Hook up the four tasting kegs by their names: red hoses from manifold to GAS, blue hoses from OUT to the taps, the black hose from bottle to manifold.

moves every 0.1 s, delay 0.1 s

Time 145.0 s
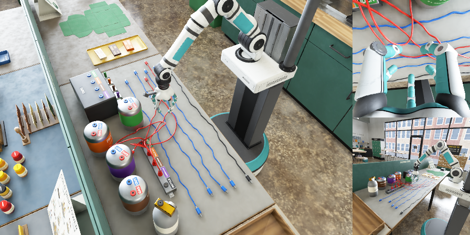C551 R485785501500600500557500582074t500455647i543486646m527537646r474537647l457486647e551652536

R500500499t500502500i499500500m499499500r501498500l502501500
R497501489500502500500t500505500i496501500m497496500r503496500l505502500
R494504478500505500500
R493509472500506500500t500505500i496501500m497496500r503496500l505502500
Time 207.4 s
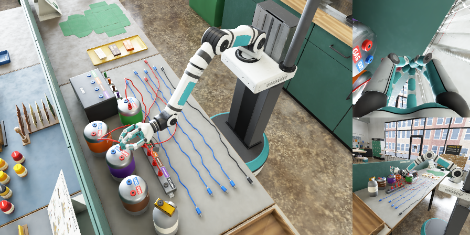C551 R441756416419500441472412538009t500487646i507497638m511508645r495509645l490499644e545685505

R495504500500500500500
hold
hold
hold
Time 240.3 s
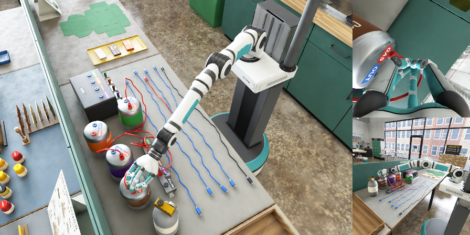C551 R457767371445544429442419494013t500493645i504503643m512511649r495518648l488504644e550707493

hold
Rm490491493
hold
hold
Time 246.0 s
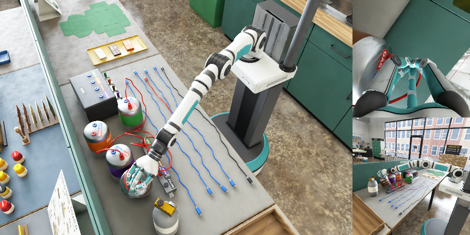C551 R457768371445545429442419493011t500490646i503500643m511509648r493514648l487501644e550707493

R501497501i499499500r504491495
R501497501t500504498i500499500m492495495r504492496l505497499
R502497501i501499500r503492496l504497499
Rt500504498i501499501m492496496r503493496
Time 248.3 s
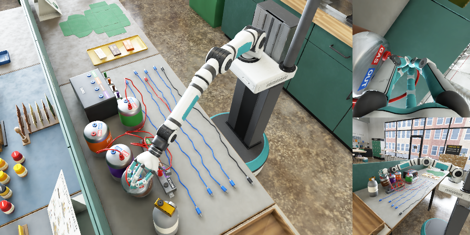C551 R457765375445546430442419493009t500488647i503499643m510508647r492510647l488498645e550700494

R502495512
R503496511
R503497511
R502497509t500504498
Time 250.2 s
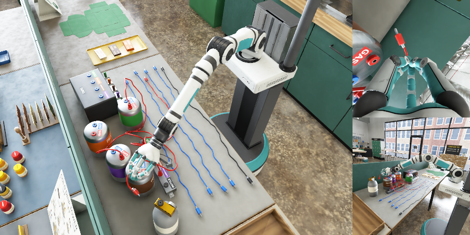C551 R458763382446546429442419493010t500487648i505499644m509511648r493510647l488496647e550689498

Rm498498499
hold
hold
hold
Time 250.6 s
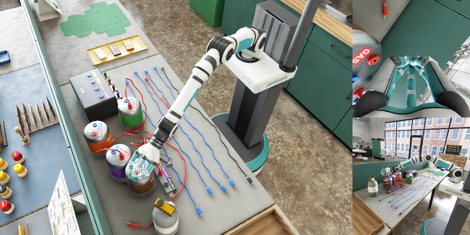C551 R458762382446545429442419493010t500487648i508498645m508511648r493510647l489496647e550688498

hold
R502497512504501499500
R504497525508502498500
R506500537511502496500
R507506543514501494500
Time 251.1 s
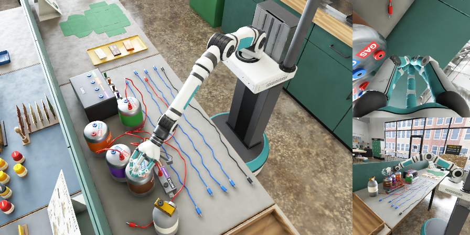C551 R459762387446550433440421489010t500487648i509498645m508511648r493510647l489496647e551683500

R505508539512500494500
R504509532509498494500m499498498
R503509529507498493500
R503509530507498493500
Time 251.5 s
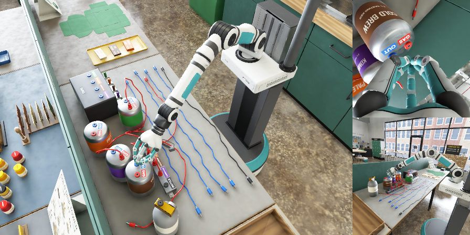C551 R461766404450565443434429476010t500487648i509498645m508511648r493510647l489496647e552674506

R503513536507497492500
R502516538506496491500i501499501
R501516530504497493500
R500515518502498495500
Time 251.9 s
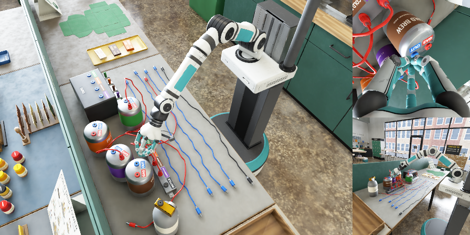C551 R463773419461576448427440467010t500487648i509497646m508511647r493510647l489496647e549670511

R499517503
R497516492
R497512490
R497506491
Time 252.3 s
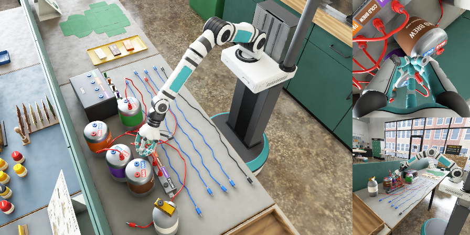C551 R462780421466579449425444464010t500487648i510497646m508511647r493510647l489496647e546675511

R497501492
R497500492m501500501l501501499
R496501489m502501502
R496501486i504502502m503502503
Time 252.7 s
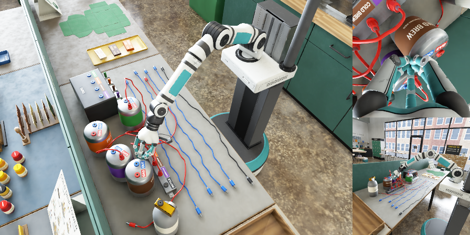C551 R461782418466579449425444464007t500486648i508495645m504507645r492510647l489496647e545678509

R496502485i506503502r502499499
R496502485t500503498i505502502m505503504
R496502485t500502498i505502502
R497501486
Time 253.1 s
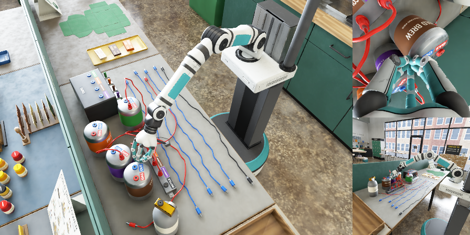C551 R459782413466579449425444464008t500486648i507495644m503507645r491510648l489496647e545683507

R499501490t500502499i506502503m506503503
Ri507503503
R501501497i507503503m505502502
Ri506502503m505502502
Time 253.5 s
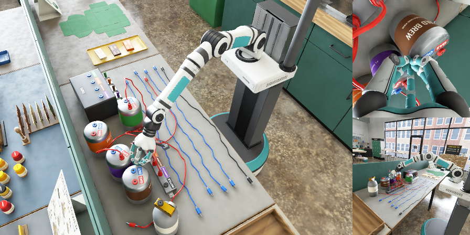C551 R458782410466579449425444464009t500486648i508496645m503508645r491510648l489496647e544686505

R501501497m504502502
R499501492m503501502
R497501488i507502504m502501502
R496501485i509502504m503501502
R497501483i511503505
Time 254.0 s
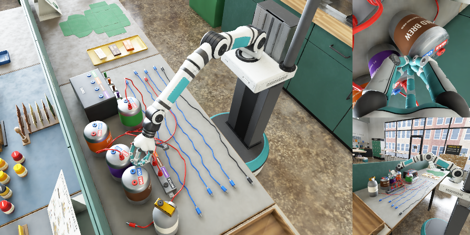C551 R457782408466579449425444464008t500486648i506496644m502508645r490510648l489496647e544688504

R497502484i512503505
R497501485i513503506
R497501485500500500500i514502506
R497502485i515502507
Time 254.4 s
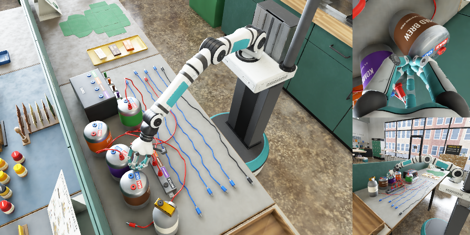C551 R455782403466579449425444464009t500486648i506496644m502508645r490511648l489496647e543695502

R497502485m503501501
R498501487i516502507
R500500493i518502507m502500501
R503497501
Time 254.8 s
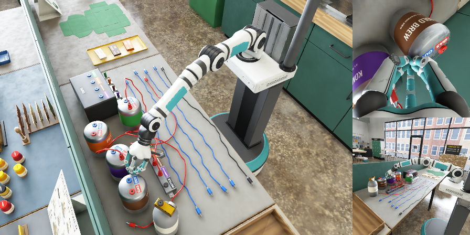C551 R453781398466579449425444464010t500486648i506497645m503509646r490511648l489496647e542703500

R506490508i519501507
R508481515
R509471521i510499504m499499499
R508468524i493499497
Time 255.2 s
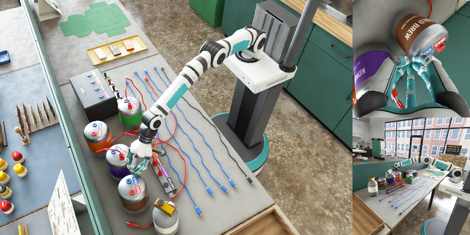C551 R455778400466579449425444464009t500487647i522499651m506509647r491510648l489496647e544694502

R505480516i488499496
R502494506i488499495
hold
hold
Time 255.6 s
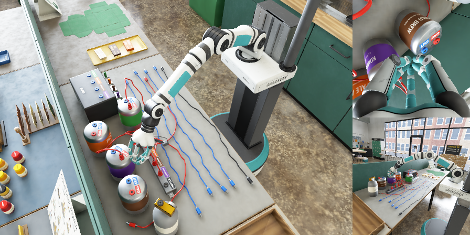C551 R457770407466579449425444464009t500487647i515497648m506509647r492510648l489496647e546682506

R501497502t500498500i500499499m500502500r501501499l498500500
R501496502t500495500i504499500m502504500r499503499l495498500
R500495501t500492500i507497500m504507500r496506499l492497500
R501494502t500490500i510497500m506509500r495508500l489497500
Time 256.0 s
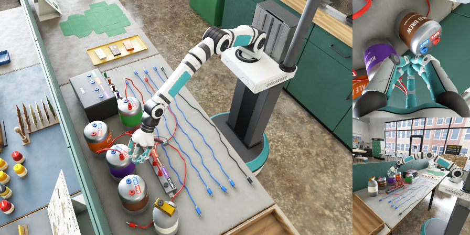C551 R457769406466579449425444464011t500485647i513496647m506511647r491511647l488496647e546682506

R504492506500501499500t500489500i511496500m507510500r493510500l488496500
R506490510499503498500t500489499i512496500m508510500r493510500l488496500
R508487512498507495500t500490499i510496500m508509500r493509500l490497500
R510485513497512491500t500494500l493498500
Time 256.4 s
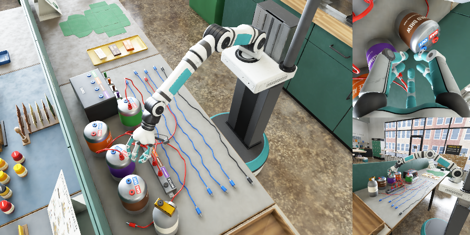C551 R458766408466579449424445466035t500473647i524492647m513521647r485520646l476492646e547678507

R513482515496516487500
R516480516495519485500
R518478515495521485500i501500500m501501500
R521479514496521486500m501500500
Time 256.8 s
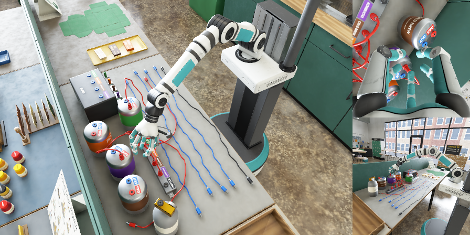C551 R464759414469582452410459489050t500467647i531490647m518526647r480526647l469490646e551669511

R523481513496520486500
R525484513496520485500
R527488512497521485500
R529493511498521485500
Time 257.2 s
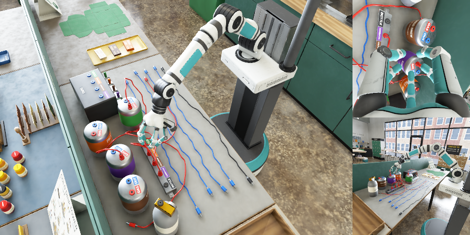C551 R474752420472585456404480521050t500467647i531490647m519527647r480527647l469490646e557659516

R530499509499521485500
R529504508500522485500
R527510507501522486500
R526515506501521486500
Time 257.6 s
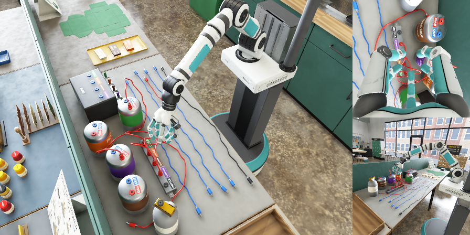C551 R487751424479590462414501552050t500467647i531490647m519526647r480527647l469490646e563654517

R524518506502522487500
R522520505503522488500
R521522504503523488500
R519524504504523489500
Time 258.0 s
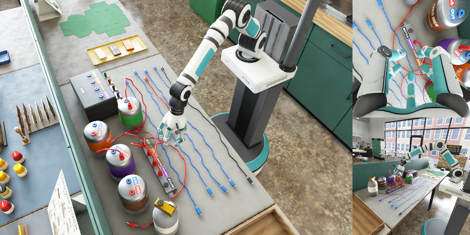C551 R498759426486595471438514577050t500467647i531490647m519526647r480527647l469490646e564655515

R517524503505523490500
R515525502505524491500
R514526503505524492500
R513527503505524493500
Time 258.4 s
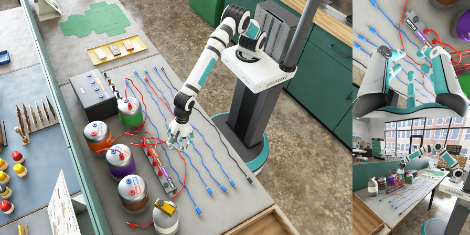C551 R505771427492598482472515595050t500467647i531490647m519526647r480527647l469490646e564660510

R512527502505524494500
R511527502505524495500
R510527502506524496500
R508526501506523496500
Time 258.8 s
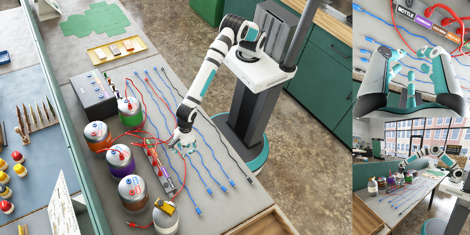C551 R511784428497600492509508599050t500467647i531490647m519526647r480527647l469490646e562667504

R507523502504518497500
R505519502503512499500
R503514502502506500500
R501509501500502500500
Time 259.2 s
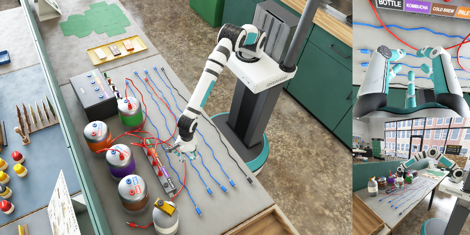C551 R514795428500600500537500593050t500467647i531490647m519526647r480527647l469490646e561674499

R501504501
hold
hold
hold
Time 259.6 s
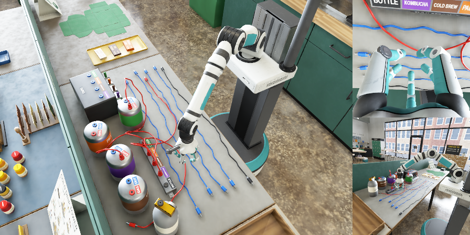C551 R514797428500600500538500592050t500467647i531490647m519526647r480527647l469490646e560676498

R498508495500499500500t500504500i497501500m498497500r502497500l503501500
R496517489500498500500t500506500i495502500m497496500r503496500l504501500
R496522487500498500500m497496500r503496500l504501500
R496521487t500503499i497501499m498497499r502498499l503501499
